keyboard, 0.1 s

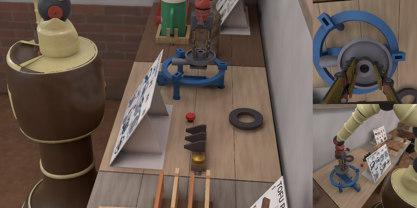R 181 957 1872, -1 100 0, 99 1 -14, 38. Base. Camera 1130, -1 55 84, 100 1 0

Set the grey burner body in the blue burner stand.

> d1 f11 x9
